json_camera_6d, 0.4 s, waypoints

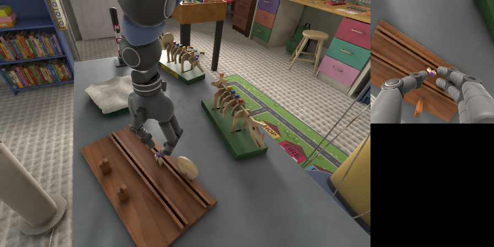R -75 58 552, 3 74 67, 94 21 -27, 20, tips 0 -22 177, 15 21 178, -15 20 178. Camera 500, 2 -74 -67
{"arm": {"position": [-0.075, 0.058, 0.552], "rotation": [0.339, -0.638, 0.692, 0.941, 0.208, -0.268], "gripper": 0.020, "thumb": [0.000, -0.022, 0.177], "index": [0.015, 0.021, 0.178], "middle": [-0.015, 0.020, 0.178]}}

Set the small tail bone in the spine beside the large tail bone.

{"arm": {"position": [-0.076, 0.059, 0.553], "rotation": [0.339, -0.631, 0.697, 0.941, 0.215, -0.263], "gripper": 0.020, "thumb": [0.000, -0.022, 0.177], "index": [0.015, 0.021, 0.178], "middle": [-0.015, 0.020, 0.178]}}
